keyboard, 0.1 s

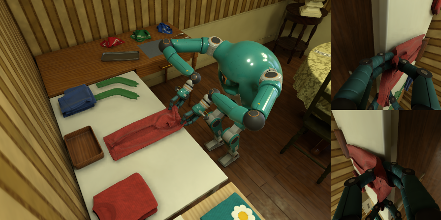R 36 945 956, -59 66 -47, 56 75 35, 3, tips 0 -20 145, 12 0 147, -12 0 147. L 106 945 836, -69 65 -33, -56 -76 -33, 0, tips 0 25 144, 12 9 142, -12 9 142. Base. Camera 958, 0 71 71, 100 1 0

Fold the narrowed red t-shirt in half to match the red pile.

R> x3 thumb 0 1 0 L> r1
